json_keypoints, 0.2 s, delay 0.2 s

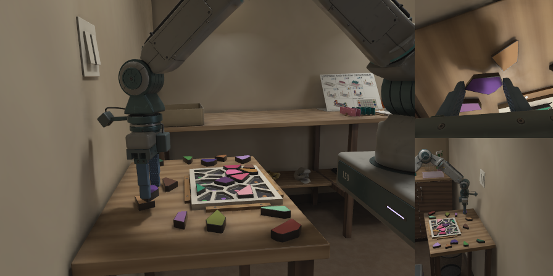R 621 24 63, -1 1 -100, -12 -99 -1, 58. Base. Camera 494 641 288, 1 -98 -20, -100 0 -3
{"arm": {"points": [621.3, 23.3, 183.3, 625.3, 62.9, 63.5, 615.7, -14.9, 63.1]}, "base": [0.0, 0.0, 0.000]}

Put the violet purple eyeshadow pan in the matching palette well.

{"arm": {"points": [576.8, -14.7, 183.1, 603.2, 9.0, 62.9, 548.7, -38.6, 63.3]}, "base": [-0.1, 0.0, 0.000]}
